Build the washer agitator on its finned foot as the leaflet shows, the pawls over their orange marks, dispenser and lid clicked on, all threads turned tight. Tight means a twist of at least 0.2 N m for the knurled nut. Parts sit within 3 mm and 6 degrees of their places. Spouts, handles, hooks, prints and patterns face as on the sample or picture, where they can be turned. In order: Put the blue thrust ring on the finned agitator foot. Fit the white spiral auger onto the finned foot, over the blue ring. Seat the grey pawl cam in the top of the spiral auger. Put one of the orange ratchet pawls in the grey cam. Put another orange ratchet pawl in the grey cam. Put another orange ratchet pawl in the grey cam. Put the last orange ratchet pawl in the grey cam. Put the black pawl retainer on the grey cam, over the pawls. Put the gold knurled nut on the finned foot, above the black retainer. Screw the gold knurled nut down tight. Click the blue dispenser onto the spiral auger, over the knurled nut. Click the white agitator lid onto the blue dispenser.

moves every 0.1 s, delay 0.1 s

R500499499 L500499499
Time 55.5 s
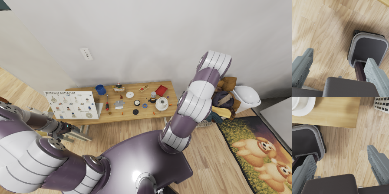C555 R576668356500600499593500537094e558551326 L370669297501600499593500536094e398552277

R500496499 L500496499
R500490499e500491500 L500490499e500491500
R500482499e500483500 L500483499e499483500
R500479499e500480500 L500479499e500480500
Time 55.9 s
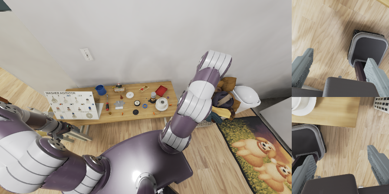C555 R576667356500600499593500537094e558550326 L370669298501600499593500536094e399552276

R500482499e501482501 L500481498e500482500
R501487499e501487502 L500487499e498487501
hold
R500499499
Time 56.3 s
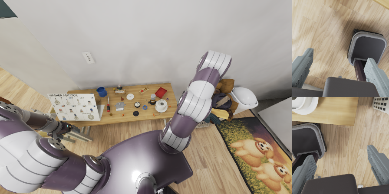C555 R576668356500600499593500537094e558551327 L370670298501600499593499536094e398552277

hold
hold
hold
R491502498500499500460 L508504502499496498472
R481505499500499500460 L517509507497492495500
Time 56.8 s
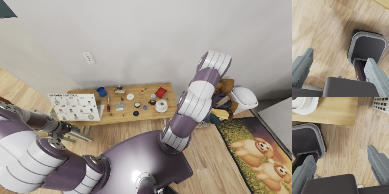C555 R575668356500600499593500537094e557551327 L370670298501600499593499537094e398553278

R469509500500499500460 L528515515496487492500
R459513500500498500470 L537520520495482489500
R454515500501497500500 L541523522495480488500
R450515499501496501500 L544524523495478487500
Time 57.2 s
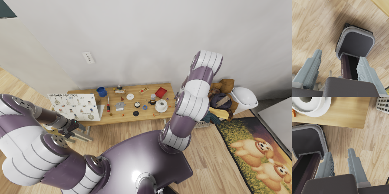C555 R560673356501600499592500539024e549553332 L384677305515599493582492557066e399560288

R450515499500497501500 L545523524494477487500
R450516498500497501500 L545523524494477487500
R450516498501497501500 L545524525495477486500
R449516499501497501500 L545523525495476486500
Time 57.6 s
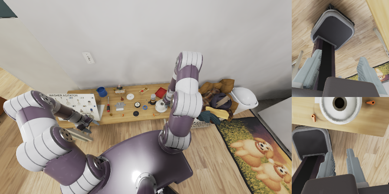C555 R539680356501600499590500544024e534557337 L404688315536593491555487582066e400572299

R449516499500497501500 L544523526495476487500
R450515499500497501500 L544523526496476487500
R451515500501497501500 L544523526496476487500
R455514499501497501500 L544522527496477488500
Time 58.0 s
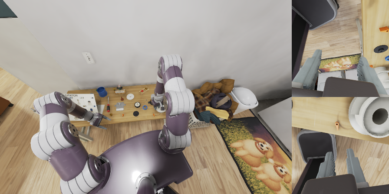C555 R517688356501600500588499548024e517564341 L424699326554584499520488597066e405587308

R466510499500498501500 L543522527497477488500
R477507500 L542522527497477488500
R488503500500499501500 L541521526497478489500
R496500499 L538520524498480491500
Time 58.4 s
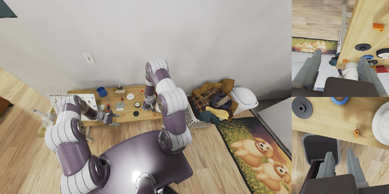C555 R504692357501600500587500550024e509568341 L443709338566574514485496599066e413601314

L529515519499485493500
L519510513500489496500
L509504506501494498500
hold
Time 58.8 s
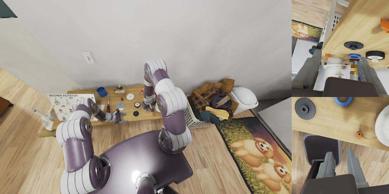C555 R503692357500600500586500550024e509568341 L454716346568569525465500594066e419608315

hold
hold
L500499500500500500500
R501499499
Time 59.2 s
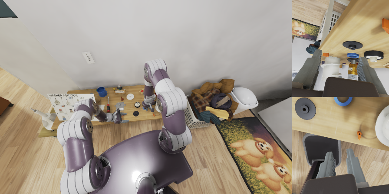C555 R503692357500600500586500550024e509568341 L454716346568568526464500593066e419608315

R501498498 L501500499
hold
R500499499 L500499499
hold
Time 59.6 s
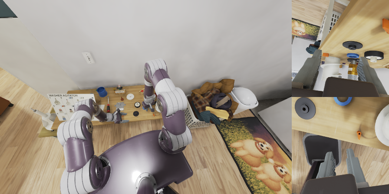C555 R503692357500600500586500550024e509568341 L454716346568568526464500593066e419609315

L500499499
B503497496
B511489483
B521478466
B529468452
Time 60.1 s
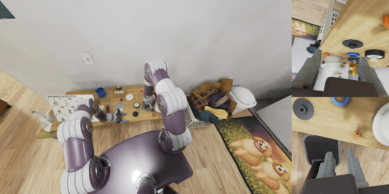C554 R504691358501600500586499550024e513568345 L455715348568568526464500593066e423609321

B534461444
B536460442
B532465447
B524474459
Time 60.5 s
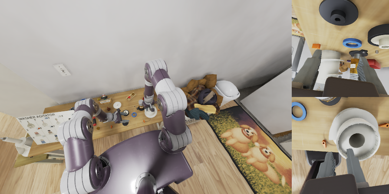C555 R503693356500600499586501550024e511568340 L454716345568569526464501593066e420608317

B515484475
hold
hold
hold
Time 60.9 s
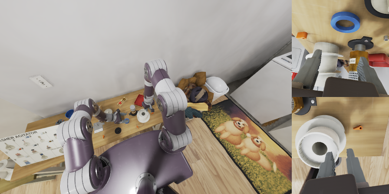C555 R502692355500600500586500550024e507567339 L453716345568569526464500593066e417608314

hold
hold
hold
hold
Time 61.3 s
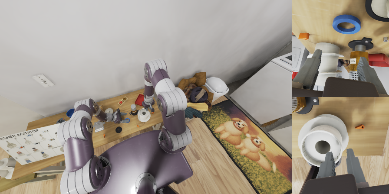C555 R503692357500600500586500550024e509568341 L454716346568568526464500593066e419609315

hold
hold
hold
L500505500
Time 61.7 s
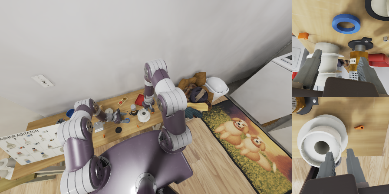C555 R503692357500600500586500550024e509568341 L454716346568568526464500593066e419608316

L499510501
L499511500
L500510499
L500506499
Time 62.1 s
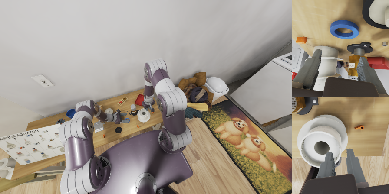C555 R503692356500600500586500550024e509568340 L454720346568568526464500593066e419614315

hold
hold
hold
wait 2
L501499498
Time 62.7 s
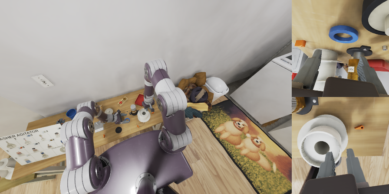C555 R503692357500600500586500550024e509568341 L454721346568568526464500593066e419614315

hold
L500499499
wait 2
L500505499
L500512499
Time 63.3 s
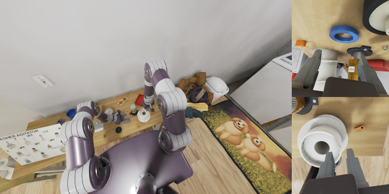C555 R503692357500600500586500550024e509568341 L454721346568568526464500593066e419615315

L500515499
L500515499
L500513499
L500509499
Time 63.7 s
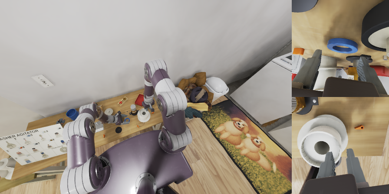C555 R503692357500600500586500550024e509568341 L454728346568568526464500593066e419622314

hold
L500500499
hold
L501499499500500500479
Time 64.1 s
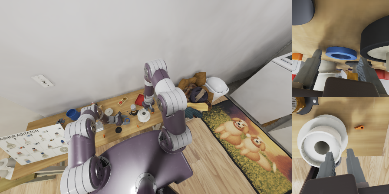C555 R503692357500600500586500550024e509568341 L454730346568568526464500593066e419623314

hold
L500499499
hold
hold
L500499499500500500490
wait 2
L501493499
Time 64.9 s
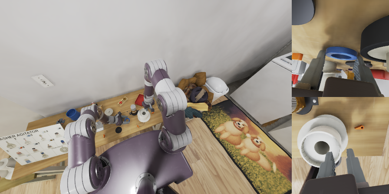C555 R503692357500600500586500550024e509568341 L454730346568568526464500593052e419623314

L501485498
L504473494
L507463490
L512459482500500499500
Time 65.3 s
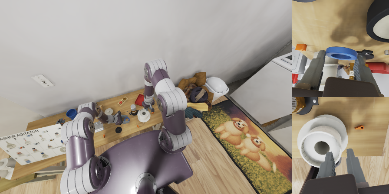C555 R503692356500600500586500550024e509568340 L455719344568569527464500593052e420611315

L516457476
L518456474
L518457474
L518458474
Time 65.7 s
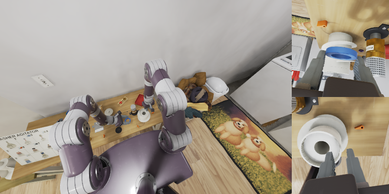C555 R503692357500600500586500550024e509568341 L462700333568569527463500593052e423591311

L517461476
L513470481
L509480487
L504490493
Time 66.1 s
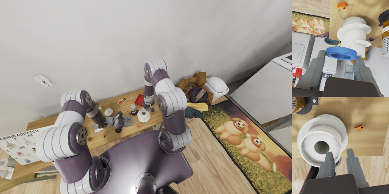C555 R503692357500600500586500550024e509568341 L467687326568568527463500593052e427578307

hold
L500499499500500500500
hold
R500500499
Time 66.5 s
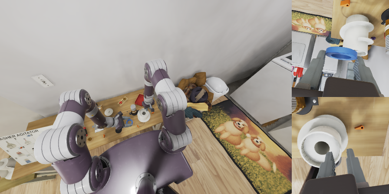C555 R503692357500600500586500550024e509568341 L467686325568568526464500593052e428578306

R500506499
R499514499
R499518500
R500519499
